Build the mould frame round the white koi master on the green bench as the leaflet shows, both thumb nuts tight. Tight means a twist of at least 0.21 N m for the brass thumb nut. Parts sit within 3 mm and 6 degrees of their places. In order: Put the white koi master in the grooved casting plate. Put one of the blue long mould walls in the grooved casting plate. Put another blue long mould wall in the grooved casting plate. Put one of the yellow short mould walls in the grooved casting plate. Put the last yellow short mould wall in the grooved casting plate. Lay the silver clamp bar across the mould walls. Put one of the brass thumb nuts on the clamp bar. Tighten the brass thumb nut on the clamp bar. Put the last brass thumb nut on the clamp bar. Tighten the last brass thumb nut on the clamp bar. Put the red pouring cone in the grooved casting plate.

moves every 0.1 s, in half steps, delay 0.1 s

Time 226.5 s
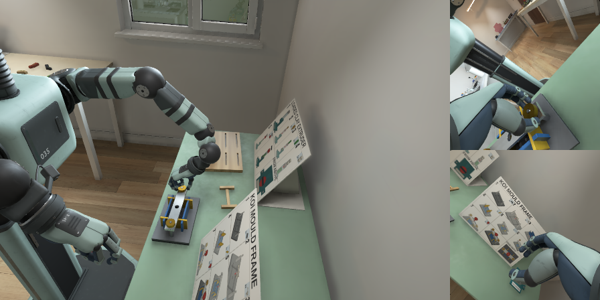C537 R452615317500600500599500489034t512516604i520563605m505563605r492534555e376566280 L476676423500600500600500495031t513483604i520438605m504439605r491465548e453582434

L497500500500496500500m501499500
L497498500500478500500r500500504
L497500503499458499500
L498500504499444499500
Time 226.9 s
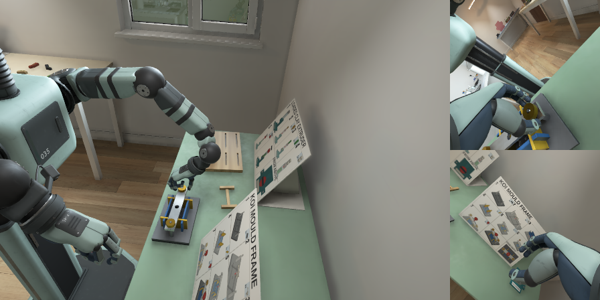C537 R452615317500600500599500489034t512516604i520563605m505563605r492534555e376566280 L476676423500600500600500505035t513484604i520437605m506437605r491466554e454581438

L497500503500438500500
L499498501500442500500
L499498501500454500500
L497498500499474499500
